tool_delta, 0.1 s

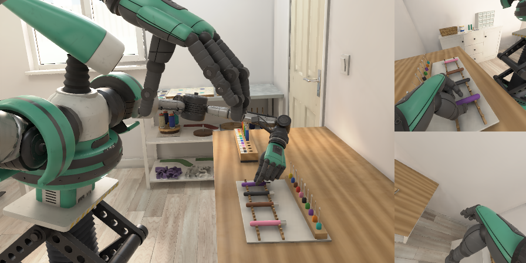R -13 88 410, 0 100 0, 97 0 -26, 96, tips 15 -12 123, 21 106 124, 4 106 125, -13 107 122, -28 104 102. L 174 489 1066, -49 87 -7, 3 10 99, 8, tips 15 -30 125, 15 -63 125, 7 -43 74, -10 -41 66, -22 -39 59. Base. Camera 522, -1 28 96, 100 5 0

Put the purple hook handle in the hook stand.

R500500500 L497501506500500500501t500500500i500500500m500500500r500500500l500500500 B500500500
